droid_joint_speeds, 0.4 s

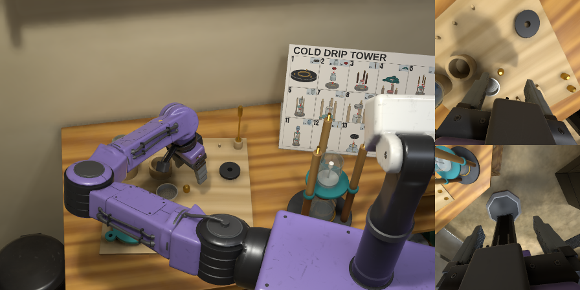R joints 146 42 68 122 101 104 -142, 342 -109 409, 0 0 -100, 0 -100 0, 94. L joints 74 82 88 99 -72 -74 11, 484 439 105, 15 -9 -98, -46 -89 1, 69. Torso joints 815. Base. Camera -529 100 1377, 65 17 -74, 28 -96 2

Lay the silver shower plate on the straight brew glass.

[0.00, 0.00, 0.00, 0.00, 0.00, 0.00, 0.00, 0.00, -0.06, 0.11, -0.13, -0.09, -0.11, 0.31, 0.12, 0.22, 0.000, 0.000, 0.000, 0.000]
